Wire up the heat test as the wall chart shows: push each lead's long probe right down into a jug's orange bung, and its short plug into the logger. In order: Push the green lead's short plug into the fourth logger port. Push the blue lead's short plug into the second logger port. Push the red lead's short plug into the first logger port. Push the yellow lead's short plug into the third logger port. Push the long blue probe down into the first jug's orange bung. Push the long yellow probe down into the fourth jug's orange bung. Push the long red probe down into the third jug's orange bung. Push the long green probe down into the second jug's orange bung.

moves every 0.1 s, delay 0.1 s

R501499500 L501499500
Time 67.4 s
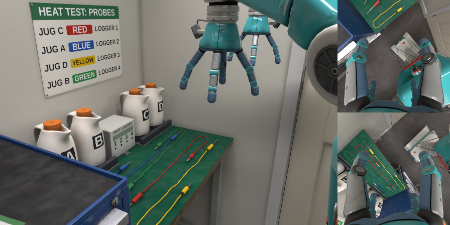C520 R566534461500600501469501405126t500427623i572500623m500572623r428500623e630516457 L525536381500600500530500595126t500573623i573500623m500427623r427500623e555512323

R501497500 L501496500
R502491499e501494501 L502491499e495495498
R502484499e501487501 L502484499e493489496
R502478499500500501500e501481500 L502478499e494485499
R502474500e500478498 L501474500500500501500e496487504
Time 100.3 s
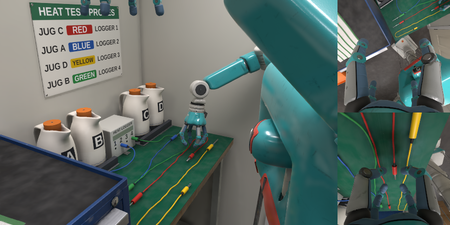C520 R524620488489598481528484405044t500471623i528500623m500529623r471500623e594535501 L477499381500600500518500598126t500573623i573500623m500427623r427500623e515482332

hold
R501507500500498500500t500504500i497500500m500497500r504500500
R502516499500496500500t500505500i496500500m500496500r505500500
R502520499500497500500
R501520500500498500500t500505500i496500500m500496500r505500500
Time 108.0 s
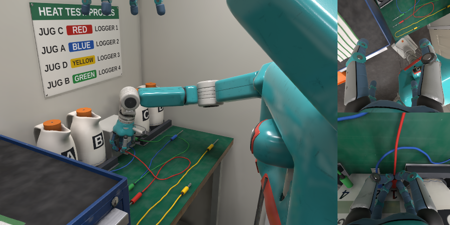C520 R455622480479597511406484469011t500491621i512500621m500516623r487500623e537568482 L478498380500600500518500598126t500573623i573500623m500427623r427500623e516482331

R500498500
R502498500500500501500
R503498499500500500500
hold
Rt500507496i488500493m500483491r518500490
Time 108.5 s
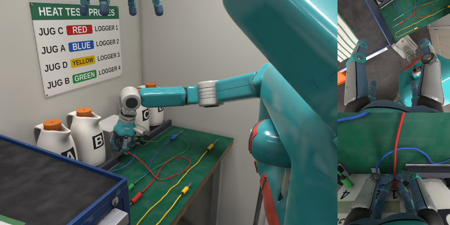C520 R456622480478597512406483469011t500492621i511500621m500516623r487500624e539568483 L477499381500600500518500598126t500573623i573500623m500427623r427500623e515482332

Rt500509495i486500492m500481489r520500488
hold
Rt500508495
R501498499t500502498i493500496m500488493r512500493
R501497499t500489501i507500500m500502498r496500498
R501494499t500481502i516500502m500512500r486500500
R503491498t500480502i517500502m500514500r484500500
R507487496500501500500t500488501r486500501
R512485492500502500500m500506500
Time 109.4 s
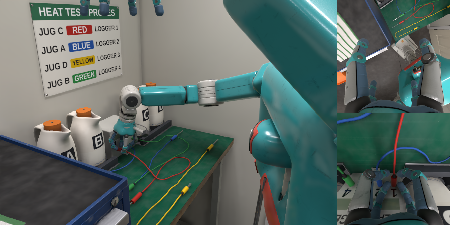C520 R456621479478597512406483469034t500476623i523500623m500523623r478500623e539568483 L477499381500600500518500598126t500573623i573500623m500427623r427500623e516482331

R517486487500508498500i502500500m500502500r497500500
R520489483500515497500
R519493481501518497500r501500500
R518496482501518497500
R518498481500518498500e500503498
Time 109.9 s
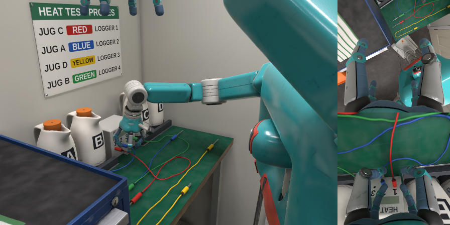C520 R464615472484597516402486488044t500471623i529500623m500529623r471500623e541567485 L477499381500600500518500598126t500573623i573500623m500427623r427500623e515482332

R519499480500519498500
R521501479500519498500
R521502478500518499500
R521501478500518500500e501502500
R523501477500519500500e499494503
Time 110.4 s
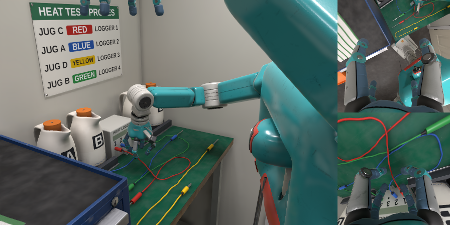C520 R475615461493598520403488522044t500471623i529500623m500529623r471500623e542571484 L477499381500600500518500598126t500573623i573500623m500427623r427500623e515482331

R524501477499519500500e498491503
R524501476499519500500e498491503
R525501476499519500500e497491502
R525501476500518501500e496491501
R526501477500519501500e496491501
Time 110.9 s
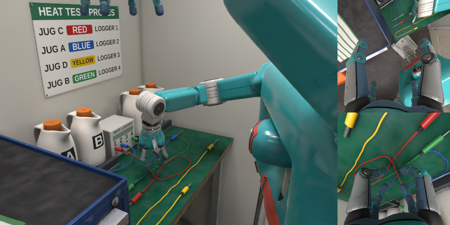C520 R488617448500598520417488555044t500471623i529500623m500529623r471500623e541567485 L477499381500600500518500598126t500573623i573500623m500427623r427500623e516482331

R526501476499519501500e494491499
R526501477499519501500e493491498
R526501478500519501500e493495497
R525501480501519500500e493498496
R524501481501519500500e492499494
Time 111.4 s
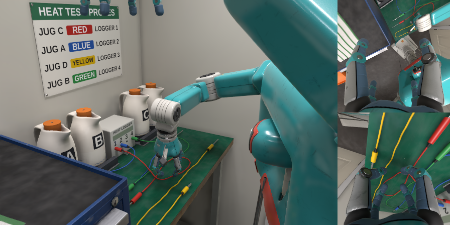C520 R502618435505598520441487580044t500471623i529500623m500529623r471500623e538562485 L477499381500600500518500598126t500573623i573500623m500427623r427500623e516482331

R520501484501519500500e493498495
R516503488501518500500e493499494
R510504492502514500500e495502496
R506504496501509500500e498504497
R503502498
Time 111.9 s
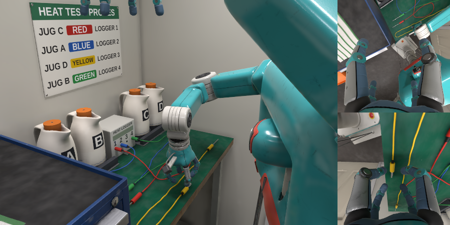C520 R512620427511597520470485594044t500471623i529500623m500529623r471500623e534562482 L477499381500600500518500598126t500573623i573500623m500427623r427500623e516482331

R501500500500501500500
hold
R501499500
R501500499t500504500i496500500m500497500r505500500
R499507498500501500500t500505500i495500500m500496500
R498515497i495500500m500496500r506500500
